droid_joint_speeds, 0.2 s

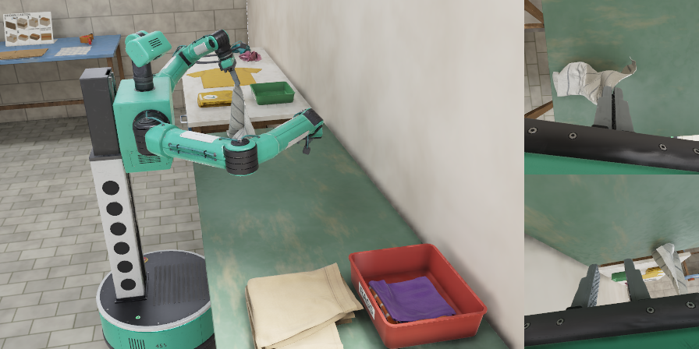R joints 93 47 -92 91 -52 56 127, 653 -129 192, 6 74 -67, -100 7 -1, 33. L joints 113 70 -77 129 102 -100 49, 443 306 320, 34 -4 -94, -20 -98 -3, 2. Torso joints 551. Base. Camera 222 -1931 968, 13 89 -45, 99 -16 -3

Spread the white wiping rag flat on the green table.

[-0.15, 0.09, 0.11, 0.08, 0.13, -0.17, -0.11, 0.70, 0.13, -0.31, 0.02, -0.12, -0.26, -0.15, 0.64, 1.00, 0.001, 0.000, 0.000, 0.00]
